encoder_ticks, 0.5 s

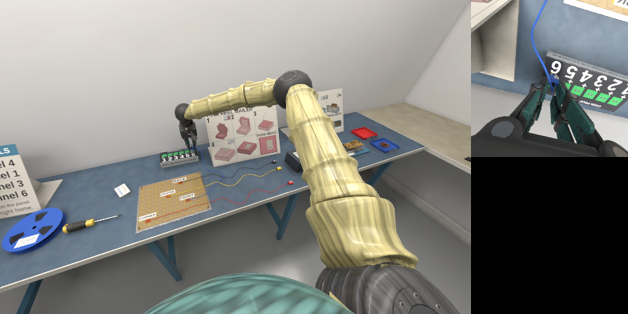R joints 107 27 56 80 97 59 -121, 939 -144 96, 26 -3 -97, 14 99 0, 16. Torso joints 673. Base. Head -25 41. Camera 127 -37 680, 68 -32 -66, -43 -90 0
3260,2351,2688,2955,3149,2724,670,16,673,0,0,2048,1758,2515

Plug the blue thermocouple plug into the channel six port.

3243,2336,2696,2903,3162,2727,634,7,673,0,0,2048,1758,2515
